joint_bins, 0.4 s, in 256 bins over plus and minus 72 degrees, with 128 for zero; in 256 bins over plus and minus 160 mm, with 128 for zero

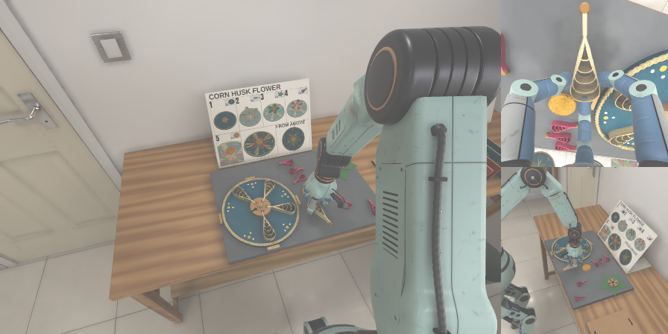R joints 18 32 116 6 24 -97, 395 -142 65, 0 0 -100, 28 96 0, 33, tips 0 -24 147, 21 13 147, -21 12 146. Torso joints 269. Base. Camera 48 187 755, 62 -19 -76, -29 -96 0

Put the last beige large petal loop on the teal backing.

110 119 132 121 133 104 31 128 129 127 126 126 127 130 127 127 128 128 128 128
